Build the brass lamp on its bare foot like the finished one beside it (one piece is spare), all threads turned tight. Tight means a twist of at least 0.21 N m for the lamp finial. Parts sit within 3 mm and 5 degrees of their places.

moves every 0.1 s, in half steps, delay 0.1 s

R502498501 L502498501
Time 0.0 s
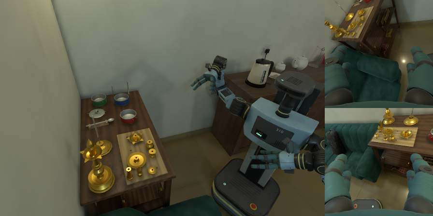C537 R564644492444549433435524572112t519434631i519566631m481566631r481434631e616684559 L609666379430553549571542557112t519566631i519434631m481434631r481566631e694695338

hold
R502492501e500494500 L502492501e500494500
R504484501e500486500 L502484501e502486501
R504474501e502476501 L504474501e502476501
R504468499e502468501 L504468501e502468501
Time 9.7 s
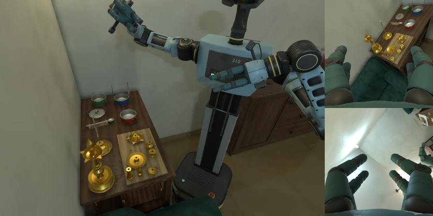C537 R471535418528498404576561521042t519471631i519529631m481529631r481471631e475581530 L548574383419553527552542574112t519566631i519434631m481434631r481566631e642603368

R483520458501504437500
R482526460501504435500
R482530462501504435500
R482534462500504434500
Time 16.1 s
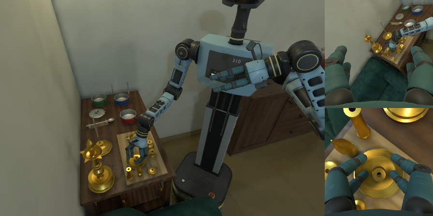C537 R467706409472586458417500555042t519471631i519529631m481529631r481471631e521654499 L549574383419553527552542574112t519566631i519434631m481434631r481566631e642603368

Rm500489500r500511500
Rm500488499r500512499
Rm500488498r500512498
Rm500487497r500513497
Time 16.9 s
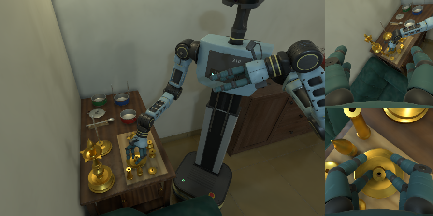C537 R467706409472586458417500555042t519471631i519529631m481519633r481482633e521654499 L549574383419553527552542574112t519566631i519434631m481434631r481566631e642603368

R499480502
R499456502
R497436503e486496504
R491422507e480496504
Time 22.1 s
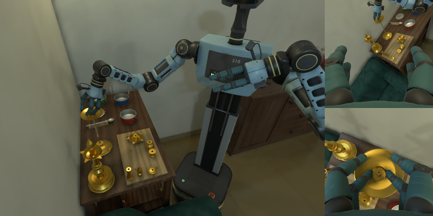C537 R411644434462587468434499576042t519471631i519529631m481519633r481482633e485634492 L548574383419553527552542574112t519566631i519434631m481434631r481566631e643603368

R504520501e506506508
R504536501e509510511
R504552501
R506574502499500502500
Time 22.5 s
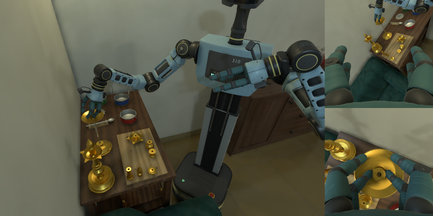C537 R411649434462587468434499575042t519471631i519529631m481519633r481482633e486635494 L548574383419553527552542574112t519566631i519434631m481434631r481566631e643603368

R505584504495500507500
R507580505488500517500
R509570505478500526500
R512560508474500533500
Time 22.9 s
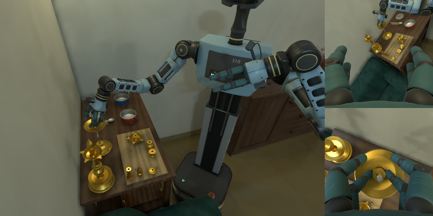C537 R411666434455581462434498575042t519471631i519529631m481519633r481482633e496643499 L548574383419553527552542574112t519566631i519434631m481434631r481566631e642603367

R512558508471500534500
R512562508474500533500
R510570508477502530500
R508580507485502520500
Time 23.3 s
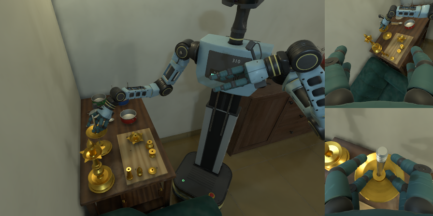C537 R412676435442565452435498576042t519471631i519529631m481519633r481482633e506649504 L549574383419553527552542574112t519566631i519434631m481434631r481566631e642603368

R505586504e520506505
R503578503
R503562503
R503542503
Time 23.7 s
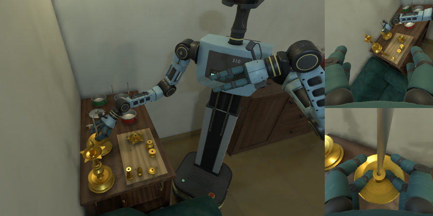C537 R413692435437559449435497576042t519471631i519529631m481519633r481482633e511651505 L548574383419553527552542574112t519566631i519434631m481434631r481566631e642603368

R504526501
R504512501
hold
hold
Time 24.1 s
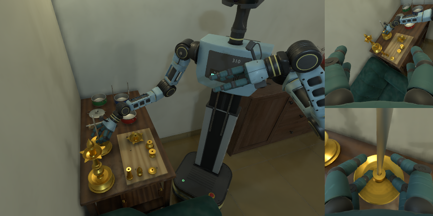C537 R413695435437559449435497576042t519471631i519529631m481519633r481483633e511651504 L549574383419553527552542574112t519566631i519434631m481434631r481566631e643603368

hold
R502500501m500491497r500508497
R504498501m500497499r500503499
R510492508t500499500i500501500m500501500r500499500
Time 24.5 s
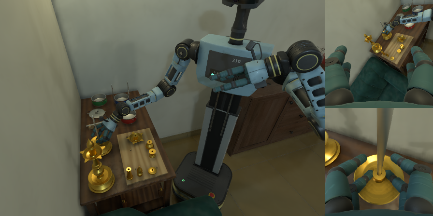C537 R413695435437559449435497576042t519471631i519529631m481519633r481482633e511651504 L549574383419553527552542574112t519566631i519434631m481434631r481566631e642603368

R522482516t500496500i500504500m500503500r500497500
R546468527501496498500t500495500i500505500m500504500r500495500
R572460531505492498500t500499500i500502500
R598466522511482493500t500503500i500498500m500511499r500489499
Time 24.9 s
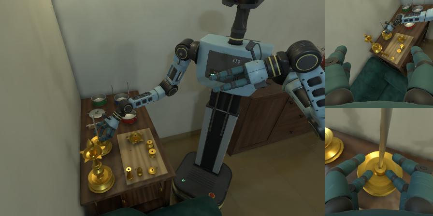C537 R418692438438560449435497576049t519467631i519532631m481522633r481479633e515651507 L548574383419553527552542574112t519566631i519434631m481434631r481566631e642603368

R619480505517474489500m500508498r500491499
R628492492520466486500i500497500m500505498r500494499
R632500485520464484500
R634504481523462483500r500500499e515486541
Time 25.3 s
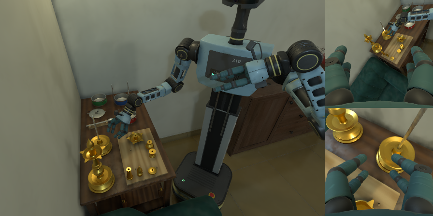C537 R439689439451569446423495564043t519471631i519530631m481530632r481470632e524651517 L549574383419553527552542574112t519566631i519434631m481434631r481566631e642603368

R634504481523462483500m500499500e509486535
R634504481523462483500e505488527
R633504483523464483500e504492520
R627504483520464484500
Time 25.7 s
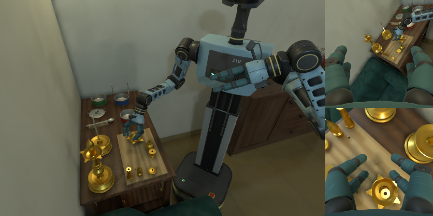C537 R466690435472581449409496542042t519471631i519530631m481529631r481471631e527648524 L549574383419553527552542574112t519566631i519434631m481434631r481566631e643603368

R615504485518468485500
R591504489515474488500
R562502492511482491500
R533500497
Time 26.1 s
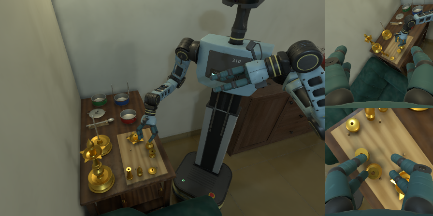C537 R482691433485587453404499528042t519471631i519529631m481529631r481471631e528648525 L549574383419553527552542574112t519566631i519434631m481434631r481566631e642603368

hold
hold
hold
hold
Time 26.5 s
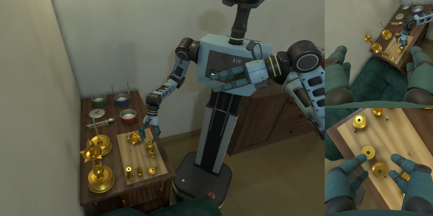C537 R485691433488588455403500525042t519471631i519529631m481529631r481471631e528648525 L549574383419553527552542574112t519566631i519434631m481434631r481566631e642603368

hold
hold
R500500500
R497500501
